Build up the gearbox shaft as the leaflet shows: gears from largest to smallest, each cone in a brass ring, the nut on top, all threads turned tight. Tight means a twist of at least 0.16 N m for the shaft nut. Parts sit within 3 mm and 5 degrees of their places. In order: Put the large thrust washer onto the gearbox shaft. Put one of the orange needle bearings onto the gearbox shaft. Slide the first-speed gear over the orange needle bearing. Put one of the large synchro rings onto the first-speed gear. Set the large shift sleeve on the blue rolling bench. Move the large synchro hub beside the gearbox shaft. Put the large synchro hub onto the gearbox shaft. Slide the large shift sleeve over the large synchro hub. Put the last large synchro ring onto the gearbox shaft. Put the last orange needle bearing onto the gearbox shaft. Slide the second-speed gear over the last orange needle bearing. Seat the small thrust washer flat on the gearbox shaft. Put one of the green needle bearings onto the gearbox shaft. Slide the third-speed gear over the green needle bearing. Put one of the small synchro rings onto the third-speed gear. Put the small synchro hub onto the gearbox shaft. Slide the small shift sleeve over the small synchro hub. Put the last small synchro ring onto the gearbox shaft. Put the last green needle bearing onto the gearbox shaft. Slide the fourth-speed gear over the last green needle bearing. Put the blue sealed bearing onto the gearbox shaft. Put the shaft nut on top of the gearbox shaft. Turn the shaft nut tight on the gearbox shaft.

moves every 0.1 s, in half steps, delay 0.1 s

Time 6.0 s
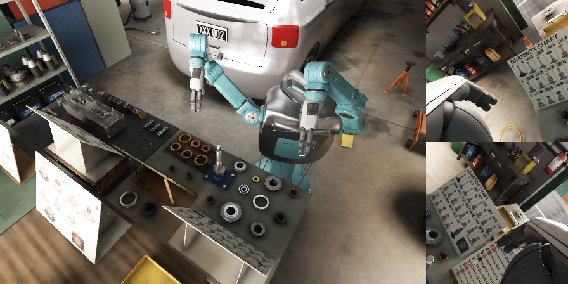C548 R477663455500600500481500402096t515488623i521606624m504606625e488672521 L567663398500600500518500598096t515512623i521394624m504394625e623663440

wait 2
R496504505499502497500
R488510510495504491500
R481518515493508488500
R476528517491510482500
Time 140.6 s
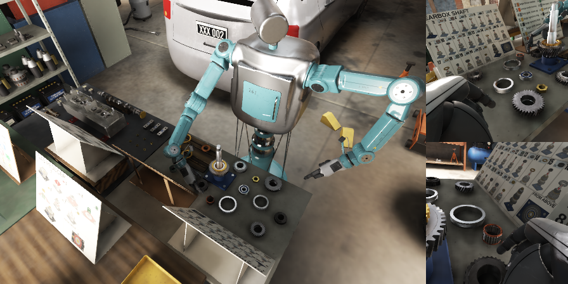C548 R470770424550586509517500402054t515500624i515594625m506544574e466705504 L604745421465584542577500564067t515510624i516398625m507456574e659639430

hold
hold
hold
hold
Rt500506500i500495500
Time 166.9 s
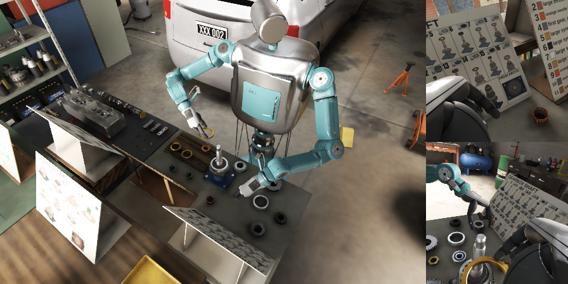C548 R481707454549587504507500400036t516511625i515580625m506545563e440694544 L515744397463587534567500574033t515487624i515420626m507456574e615715429

R551484432498524499500
R543498443497518501500
R533512456
R523518467
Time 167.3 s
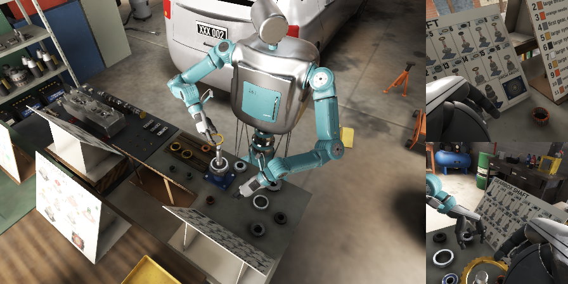C548 R491705441550587496492500400036t516511625i515580625m506545563e443695529 L515744397463587534567500574033t515487624i515420626m507456574e615715429

R513516482
hold
hold
hold
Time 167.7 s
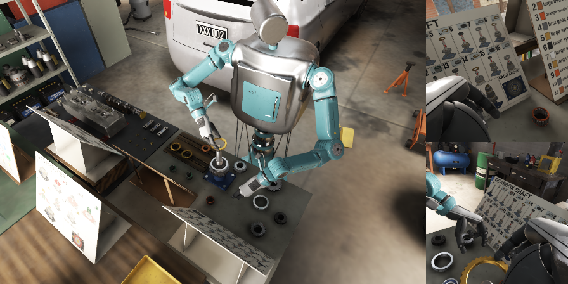C548 R494707438550587496491500400036t516511625i515580625m506545563e445697525 L515744397463587534567500574033t515487624i515420625m507456574e615715429

hold
R500514500
R500530500
R500554500
R500570500
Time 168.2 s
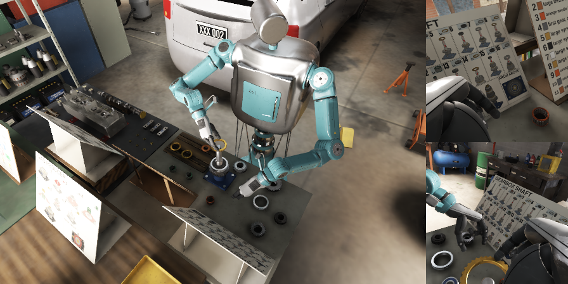C548 R494710438550587496491500400036t516511625i515580625m506545563e446698526 L515744397463587534567500574033t515487624i515420625m507456574e615715429

R500580500
R500582500
R500584500
R500578500
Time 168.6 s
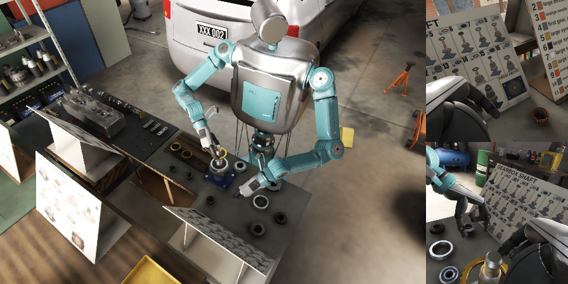C548 R494728437550587496491500400036t516511625i515580625m506545563e450706531 L515744397463587534567500574033t515487624i515420626m507456574e615715429

R500562500
R500542500
R500528500
R500520500
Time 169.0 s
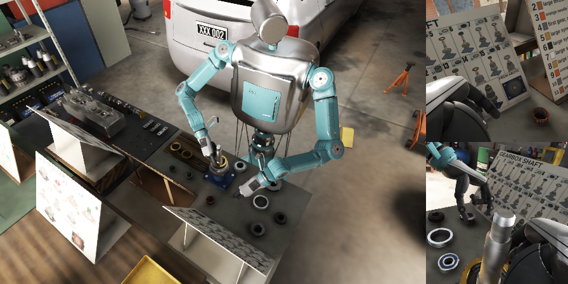C548 R494739438550587496491500400036t516511625i515580625m506545563e452709533 L515744397463587534567500574033t515487624i515420625m507456574e615715429

R500510500
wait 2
R500502500t501524496i502476495m500500501
Rt500512499i501489499m500499505
Rt500498500i501504500m500501507
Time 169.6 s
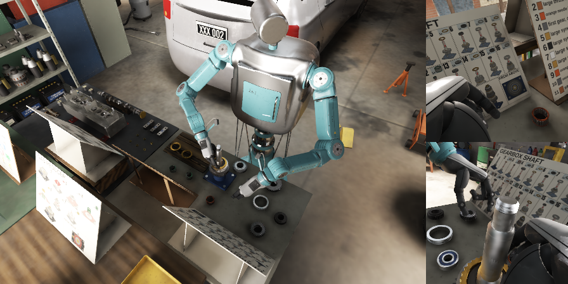C548 R493742437550587495491500400036t516511625i515580625m506545563e452710534 L515744397463587534567500574033t515487624i515420625m507456574e615715429

Rt499493500i500510500m500499509
Rt499491500i500511500m500499507
Rt499491500i500508500
Ri500502500
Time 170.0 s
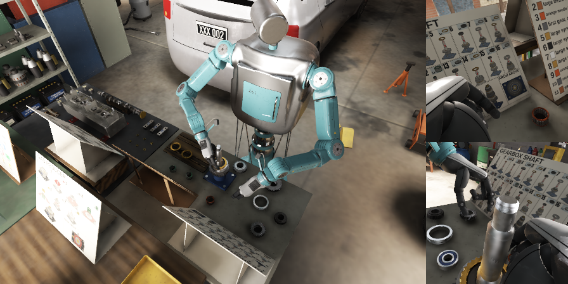C548 R493742437550587496491500400047t515504625i515590625m506543574e452710534 L515744397463587534567500574033t515487624i515420625m507456574e615715429

Rt500499500
Rt500502500i500499500
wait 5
R487482503 L481510506500504500500
R471464504 L461524512500506500500
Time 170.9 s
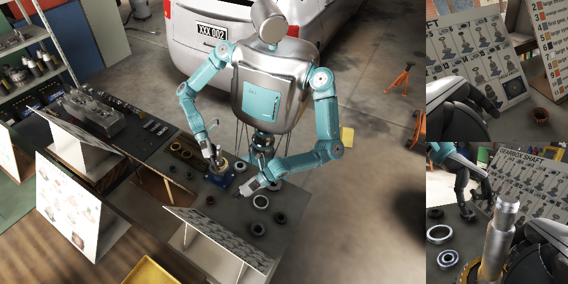C548 R493742438550587496491500400049t515503625i515590625m506543574e452710534 L515745397463587534568500574033t515487624i515420625m507456574e615715429

R445452507 L439536519500508500500
R429456514501502498500 L427544522500510500500
R428476538501510498500e468468551 L421546524500512500500
R438500563499520497500 L421544524500512500500
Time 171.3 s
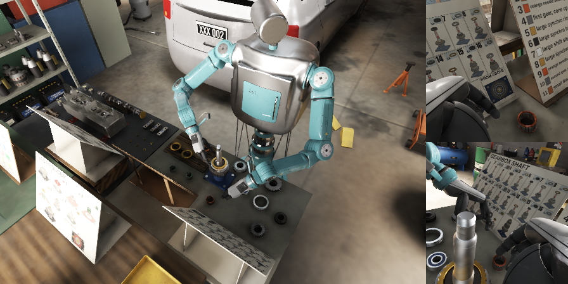C548 R482733440550587495490500401049t515503625i515590625m506543574e448705536 L502752401465586537573500569033t515487624i515420626m507456574e604716430

R454522584499528497500 L437536520498510499500
R466536592499532497500 L454528516498506499500
R471542595499534497500 L477514506
R473540591499532497500 L492504503
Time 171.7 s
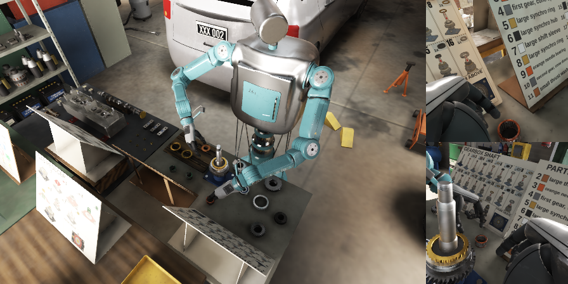C548 R471739459549586482467499406049t515503625i515590625m506543574e444700563 L490760405468587539577499564033t515487624i515420626m507456574e589715433

R478534576501526498500
R485526557501518498500
R491514531501510498500
hold
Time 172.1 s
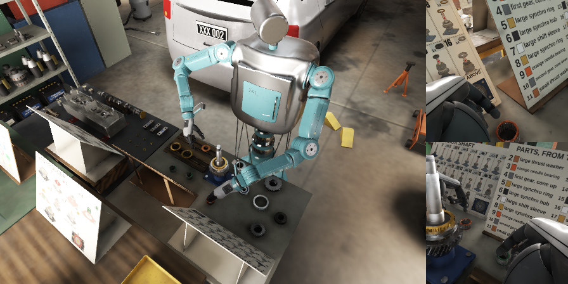C548 R468744471547585475454500411049t515503625i515590625m506543574e445694576 L490759405468587538577500564033t515487624i515420626m507456574e589715433

hold
hold
Rt500504500i500494500 L485514495
Rt500510500i500489500 L471530490
R500502500t500504500i500496500 L465540490
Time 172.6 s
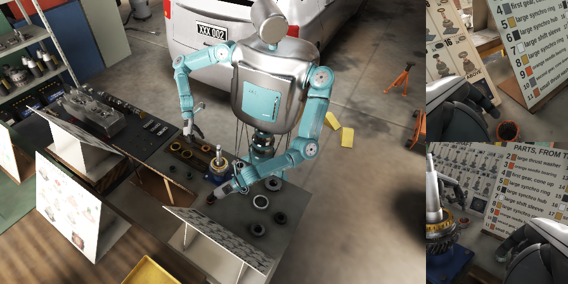C548 R468744471547585476453500412045t515505625i515586625m506543574e445694576 L488761404468587538577500564033t515487624i515420626m507456574e585714433

Rt501518499i501484499m500500498 L472544493
Rt500501500i500497500m500501500 L484542497
Rt500501500 L495536497
Rt500497500m500500501 L499522497
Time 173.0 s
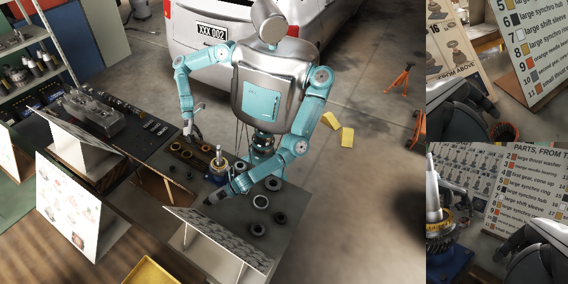C548 R468744471547585476453500412027t515517624i516574625m506543573e445694576 L483769403468587539577500564033t515487624i515420626m507456574e578712435

hold
hold
hold
hold
Lt500494500i500505500
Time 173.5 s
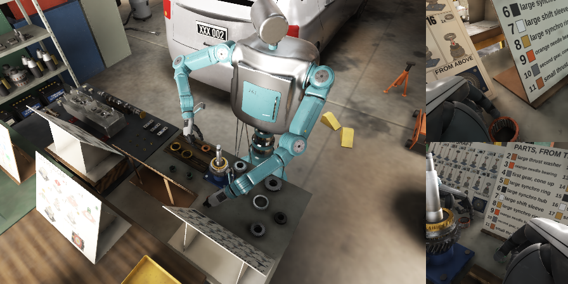C548 R468744471547585476453500412032t515514624i515579625m506544574e445694576 L483772402468587538577500564033t515487624i515420626m507456574e576712436

L499500502
Li500505500
Lt500496500i500505500
Lt500496500i500505500
